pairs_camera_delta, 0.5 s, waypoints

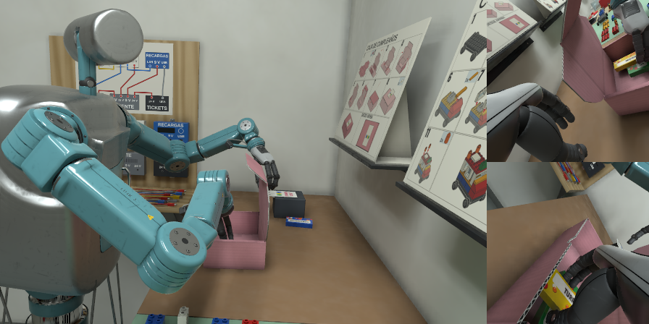R -45 222 1038, 21 96 19, -2 -19 98, 48, tips 15 15 124, 21 79 125, 4 79 126. L 73 80 1281, 5 100 4, -56 -1 83, 36, tips 15 -21 124, 21 -72 125, 4 -72 125. Base. Camera 450, 4 -98 -19

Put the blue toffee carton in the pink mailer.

R: position x=+8 y=-63 z=-43 rotation rx=+1.4 ry=+2.9 rz=+1.6 grip=-2 thumb thumb_x=+0 thumb_y=+2 thumb_z=+0 index index_x=+0 index_y=-2 index_z=+0 middle middle_x=+0 middle_y=-2 middle_z=+0 | L: position x=+19 y=+9 z=+3 rotation rx=+1.0 ry=-7.9 rz=-0.2 grip=+10 thumb thumb_x=+0 thumb_y=+5 thumb_z=+0 index index_x=+0 index_y=-4 index_z=+0 middle middle_x=+0 middle_y=-4 middle_z=+0 | base forward=+0 left=+0 turn_left=+0.0
